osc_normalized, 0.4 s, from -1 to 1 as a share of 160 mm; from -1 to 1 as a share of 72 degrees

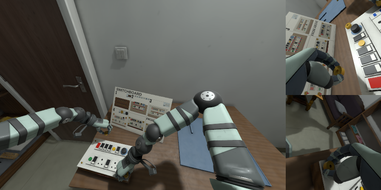R 298 15 846, -1 0 -100, -17 98 0, 19, tips 12 24 104, 20 55 105, 5 57 105, -9 34 52. L 523 108 886, 0 0 -100, -1 100 0, 17, tips 11 -24 104, 19 -54 105, 5 -54 105, -9 -36 47. Base. Camera 140 -23 1413, 78 -21 -59, -26 -97 0

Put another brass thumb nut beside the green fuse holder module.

[0.002, 0.001, -0.007, 0.003, 0.001, 0.411, 0.34, -0.004, -0.031, 0.001, 0.001, 0.030, 0.003, -0.001, 0.029, 0.002, 0.000, 0.000, 0.000, 0.002, -0.002, -0.005, 0.000, 0.000, 0.000, 0.95, 0.000, 0.000, 0.000, 0.000, 0.000, 0.000, 0.000, 0.000, 0.000, 0.000, 0.000, 0.000, 0.000, 0.000, 0.000]
